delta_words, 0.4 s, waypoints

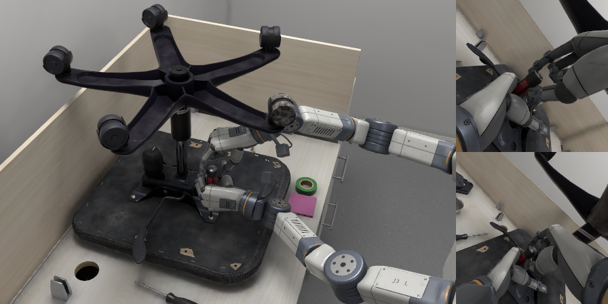R -11 810 920, -36 93 -4, -93 -37 -8, 15, tips 10 26 124, 21 68 126, 7 45 69, -10 42 62, -21 41 56. L -36 856 975, -43 0 90, 90 0 43, 33, tips 15 12 123, 20 -36 69, 5 -36 71, -9 -32 70, -19 -32 66. Camera 1033, 2 63 78, 100 -3 0

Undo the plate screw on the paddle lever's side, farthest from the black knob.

R right 0 close 15t508510498i495489498m500500499r500500500l501500499 L right 0 open 1t500500500i499498503r500500499l501500500
